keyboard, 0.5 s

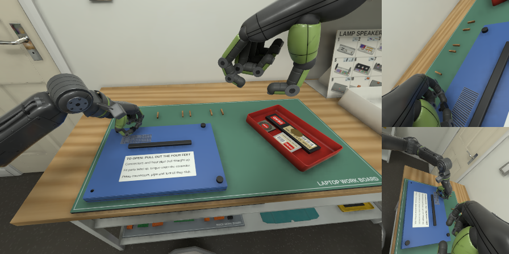R 96 121 209, 0 100 0, -88 0 47, 18, tips 17 24 106, 17 70 108, 7 44 74, -10 40 66, -21 39 59. L -192 366 371, 0 100 0, -43 0 -90, 4, tips 19 -33 106, 19 -59 108, 6 -45 62, -10 -43 56, -22 -42 51. Base. Head -7 43. Camera 1202, 0 68 73, 100 0 0

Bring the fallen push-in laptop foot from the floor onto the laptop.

L> a1 f10 s1 x4
